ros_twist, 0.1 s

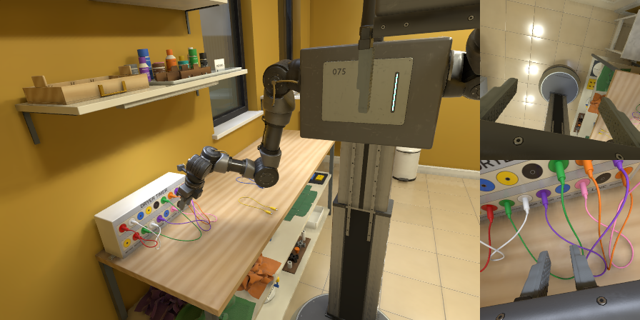R 258 -617 151, 2 -50 -87, -100 -4 0, 27. L 572 128 643, 0 0 -100, 0 -100 0, 110. Base. Camera 942 118 717, -78 -51 -38, -52 85 -8

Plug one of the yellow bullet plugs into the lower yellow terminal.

right_twist: {linear: {x: 0.000, y: 0.000, z: 0.000}, angular: {x: 0.00, y: 0.00, z: 0.00}}
right_gripper: {position: 0.027}
left_twist: {linear: {x: 0.000, y: 0.000, z: 0.000}, angular: {x: 0.00, y: 0.00, z: 0.00}}
left_gripper: {position: 0.110}
cmd_vel: {linear: {x: 0.000, y: 0.000}, angular: {z: 0.00}}
